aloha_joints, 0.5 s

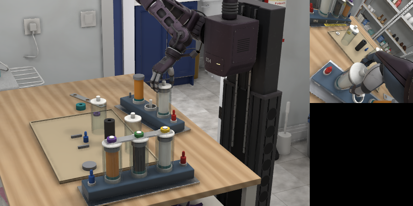R joints 126 11 -115 126 73 -69 118, 407 47 160, 0 0 -100, 100 3 0, 55, tips 13 5 105, 20 73 105, 5 72 105, -8 34 55, -18 33 50. Torso joints 668. Base. Camera 1463 1525 847, -52 -76 -38, -83 56 1
[2.198, 0.185, -2.011, 2.204, 1.272, -1.213, 2.054, 0.68, 0.013, 0.005, 0.105, 0.020, 0.073, 0.105, 0.005, 0.072, 0.105, -0.008, 0.034, 0.055, -0.018, 0.033, 0.050, 0.668, 0.000, 0.000, 0.000]

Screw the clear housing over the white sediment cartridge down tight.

[2.268, -0.042, -2.055, 1.998, 1.650, -1.387, 2.477, 0.45, 0.014, 0.027, 0.103, 0.019, 0.061, 0.105, 0.005, 0.060, 0.104, -0.008, 0.034, 0.052, -0.018, 0.033, 0.048, 0.668, 0.000, 0.000, 0.000]
